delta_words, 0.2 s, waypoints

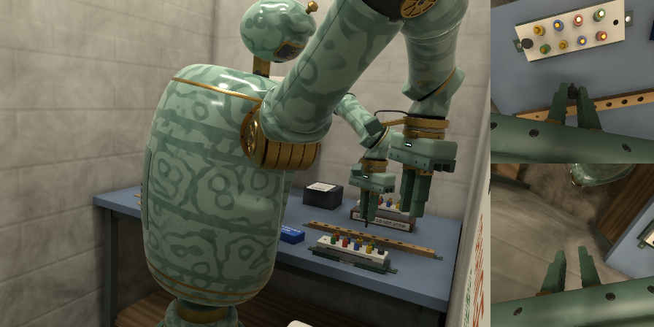R 294 173 632, -1 100 0, -20 0 98, 19. L 345 299 984, 1 100 0, -55 1 84, 15. Base. Camera 1203, 1 18 98, 100 -7 0

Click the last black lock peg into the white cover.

R right 0 tipaway 0 L left 92 down 3 near 16 cw 13 tipleft 1 close 15 B500500500
